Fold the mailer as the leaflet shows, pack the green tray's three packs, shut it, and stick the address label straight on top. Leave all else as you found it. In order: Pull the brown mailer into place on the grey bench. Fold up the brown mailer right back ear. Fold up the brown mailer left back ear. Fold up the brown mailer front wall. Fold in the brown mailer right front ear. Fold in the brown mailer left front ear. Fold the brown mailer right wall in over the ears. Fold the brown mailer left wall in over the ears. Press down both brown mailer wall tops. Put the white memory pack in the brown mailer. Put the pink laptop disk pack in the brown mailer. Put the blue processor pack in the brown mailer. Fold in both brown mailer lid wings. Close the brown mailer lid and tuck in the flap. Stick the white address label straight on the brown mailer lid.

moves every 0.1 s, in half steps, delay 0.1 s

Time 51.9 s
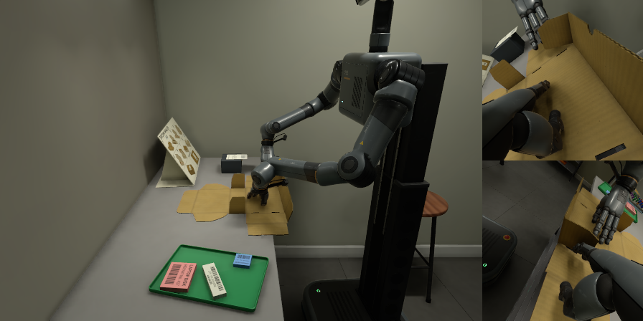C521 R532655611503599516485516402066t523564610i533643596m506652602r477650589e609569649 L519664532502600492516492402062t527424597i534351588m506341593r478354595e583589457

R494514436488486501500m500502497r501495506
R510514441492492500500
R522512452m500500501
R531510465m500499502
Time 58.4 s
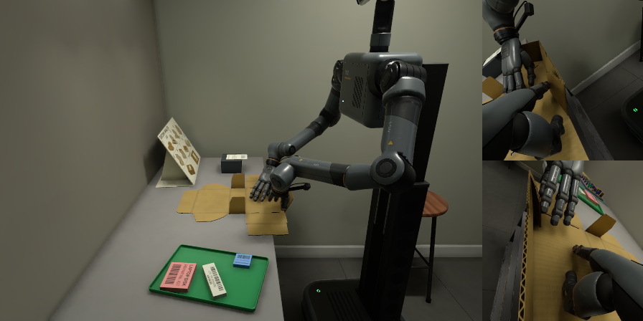C521 R529666568500600501444501417056t526576596i533643596m506654600r478644596e610586632 L538657511501600493503492400063t525429604i534352589m506347601r478356597e599583435

Li500499499
Li500501501
Li500503505
Li499507510
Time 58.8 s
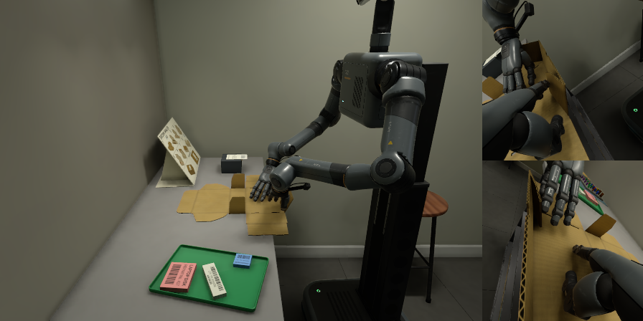C521 R529666568500600501445501417056t526576596i533643596m506654600r478644596e610586632 L537657511501600493503493400063t525429604i534351588m506347602r478356597e599583435

L491506498i499509512
L489506496i499509511
Li500504504
Li500497496
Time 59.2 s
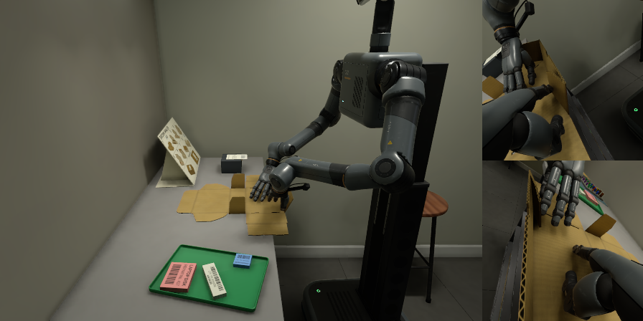C521 R529666568500600501444501417056t526576596i533643596m506654600r478644596e610586632 L537657511501600493503493400059t525429604i533359599m506347602r478356597e598583435

hold
Li500496495
L496504499i500497495
L481502496i500497495
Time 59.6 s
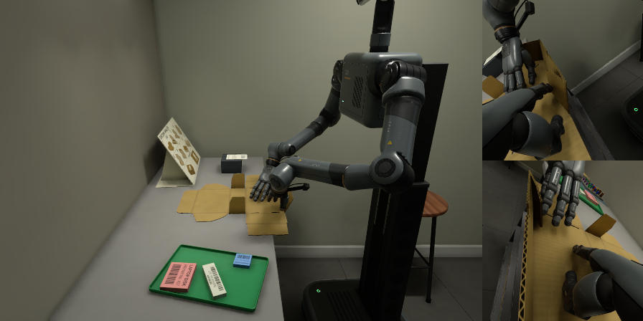C521 R529666568500600501444501417057t526576596i533643596m506654600r478644596e610586632 L537657511501600493503493400060t525429604i533357596m506347602r478356597e598583435

L455500491i500498497
L442482486i500500501
L445458481500496500500i500502504
L460434484500492500500i500503504
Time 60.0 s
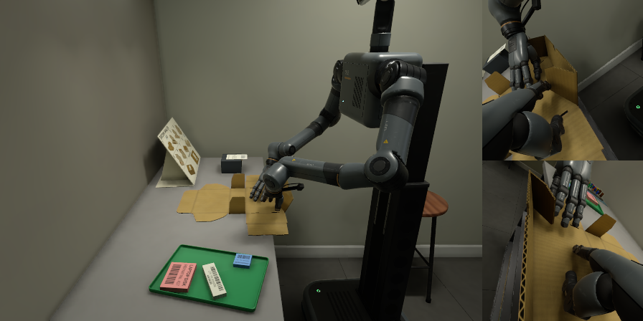C521 R529666568500600501444501417057t526576596i533643596m506654600r478644596e610586632 L530656509501600493503492400061t525429604i534354592m506347602r478356597e594582436

L476416491500488498500
L466414505502488498500
L440432525503492495500
L415454543505494493500
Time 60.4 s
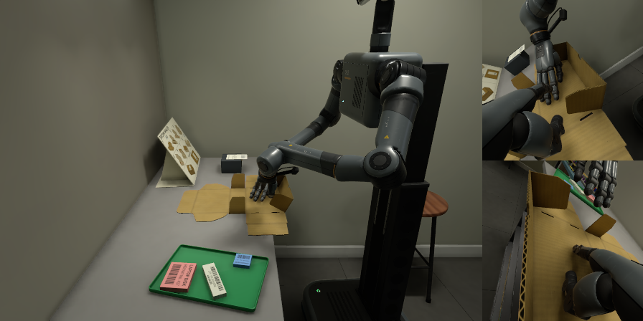C521 R529666568500600501444501417057t526576596i533644596m506654600r478644596e610586632 L524639508502600493510493401060t525429604i533357596m506347602r478356597e591578433

L403470552505496493500
L410482548505498493500
L427492541503500493500
L448498526
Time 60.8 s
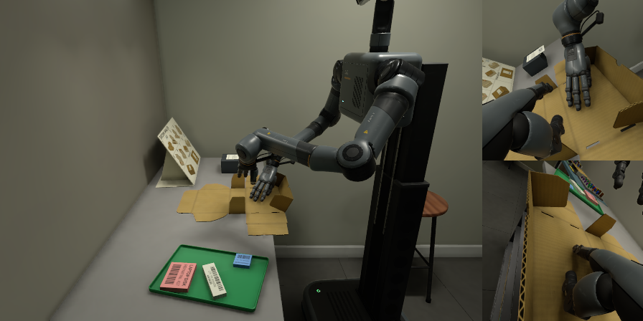C521 R529666568500600501445501417057t526576596i533644596m506654600r478644596e610586632 L506631518507600496513495401060t525429604i533357596m506347602r478356597e574576444

L474502510502500500500
hold
hold
hold
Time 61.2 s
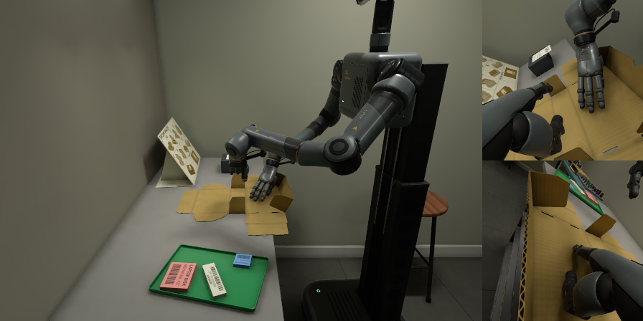C521 R529666568500600501445501417057t526576596i533644596m506654600r478644596e610586632 L500630522508600497512496401060t525429604i533357596m506347602r478356597e569575450

hold
hold
L494506499
hold
hold
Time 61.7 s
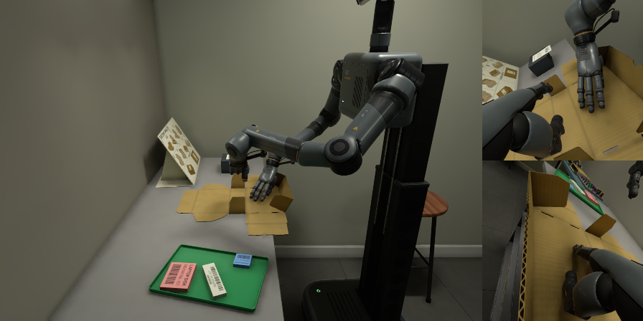C521 R529666568500600501445501417057t526576596i533644596m506654600r478644596e610586632 L500630522508600497513496401060t525429604i533357596m506347602r478356597e569575450

hold
L487510499t493541519i496534525m500546523r504543524
L483518498t492556520i494555528m500557523r505549524
L481520498i495551523m500550516
L482520500i497530507r502519503
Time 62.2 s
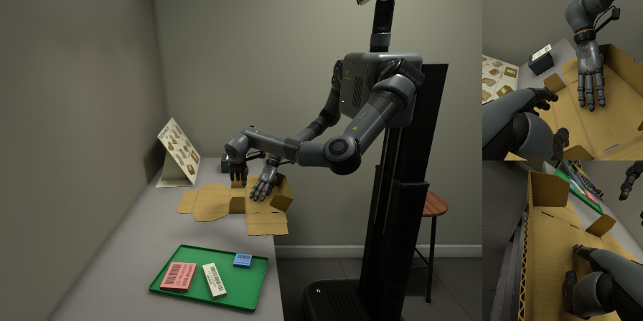C521 R529666568500600501444501417057t526576596i533644595m506654600r478644596e610586632 L499632521508600497512496401056t520457620i530385618m506383623r481388618e568575451

L482520500i498516501m500509500r501512501
L483520498i499510500m500511500r501513500
L483520498i500505500m500512500r501512500
L484522500i500503500m500512500r501506500
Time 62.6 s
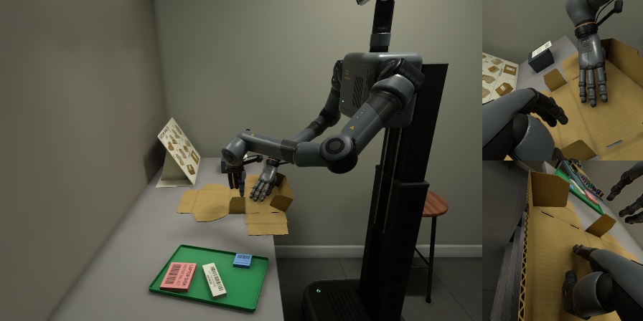C521 R529666568500600501445501417057t526576596i533644595m506654600r478644596e610586632 L497635522508600497513496401054t517484624i527419625m506408625r484412621e567575453

L485534499t500498500i500502500m500499500r501506500
L492546500t501489498i499507499m500499499
L496552499t500501500i500501500m500504500r500503500
L495550497t500496500i500503500m500506500
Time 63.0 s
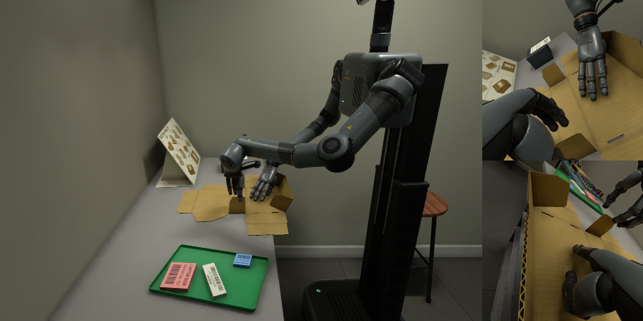C521 R529666568500600501445501417057t526576596i533644595m506654600r478644596e610586632 L495641522508600497512496401047t517482624i526423625m506415625r485421621e566576457

L494534499t499506500i500497500m500505500
Lt500504500i500498500m500502500
hold
hold
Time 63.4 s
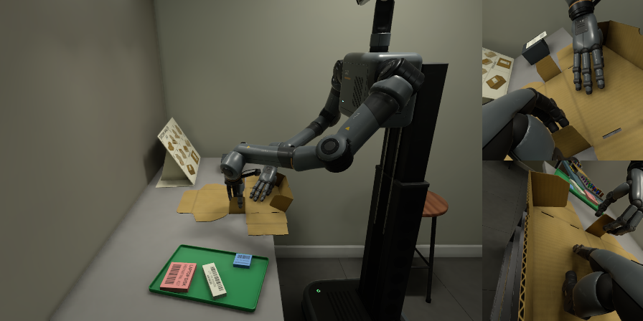C521 R529666568500600501445501417057t526576596i533644595m506654600r478644596e610586632 L495648522508600497512496401044t517483623i526423624m506421624r485421621e566577459

Lt500493500i499507500m500491500r500497500
Lt498485501i499506501m500486501
Lt500479499i499514497m500486501r500498500
Lt501479498i499513497m500486500
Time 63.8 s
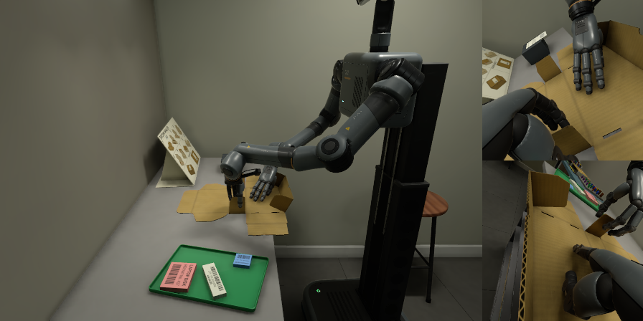C521 R529666568500600501444501417057t526576596i533644595m506654600r478644596e610586632 L495648522508600497512496401040t516476624i526428625m506411625r484419621e566577459

Lt504478495i499513496m500486499
Li499511497m500486498
Li499511497m500489499
Lt502490497i499511496
